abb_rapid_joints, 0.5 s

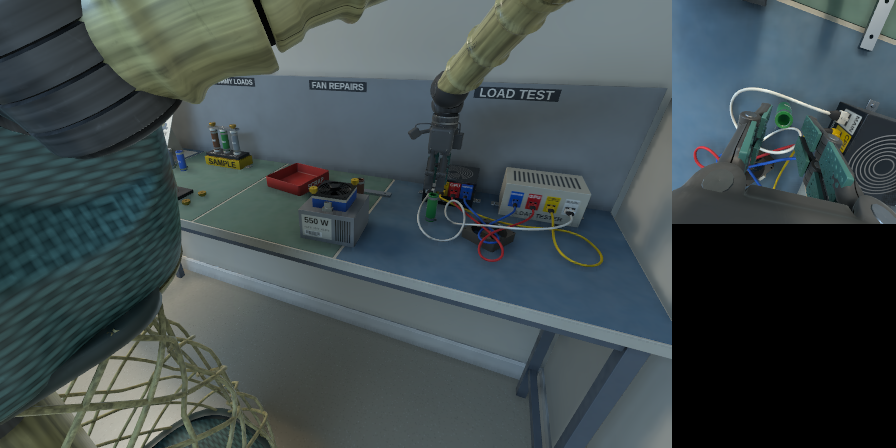R joints 115 38 40 97 110 56 -60, 780 -262 972, -1 0 -100, 97 24 -1, 42. Torso joints 759. Base. Camera -29 -564 1318, 67 54 -50, 62 -78 -2
MoveAbsJ [115.1,37.6,40.3,96.7,109.6,56.3,-60.0], vmax, fine, tool0;
g_MoveTo 42.2;
Set_torso [759.2];
Set_base [0.0,0.0,0.0];

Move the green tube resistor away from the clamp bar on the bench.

MoveAbsJ [117.8,41.0,39.8,97.1,113.9,55.4,-45.7], vmax, fine, tool0;
g_MoveTo 70.2;
